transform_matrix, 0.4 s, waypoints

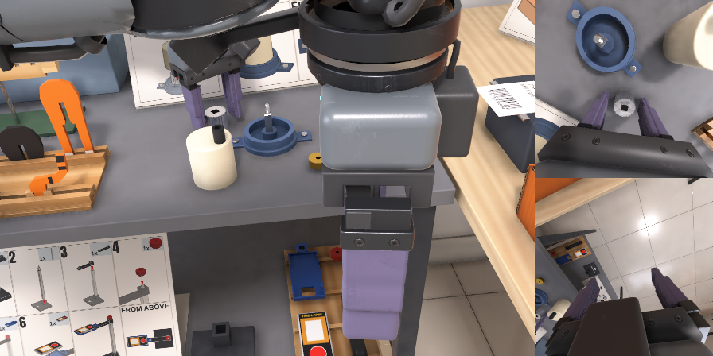R 518 -129 179, 0 0 -100, 0 -100 0, 94. L 316 303 24, 0 0 -100, -75 -67 0, 52. Base. Camera 503 -359 409, -14 79 -60, 99 12 -8
right matrix: 1.000 0.000 0.000 0.518 0.000 -1.000 -0.001 -0.129 0.000 0.001 -1.000 0.179; gripper: 0.094
left matrix: 0.666 -0.746 0.002 0.316 -0.746 -0.666 -0.001 0.303 0.002 0.000 -1.000 0.024; gripper: 0.052
base: 0.000 0.000 0.000

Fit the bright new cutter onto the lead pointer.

left matrix: 0.666 -0.746 0.003 0.315 -0.746 -0.666 -0.001 0.303 0.003 -0.002 -1.000 0.021; gripper: 0.012
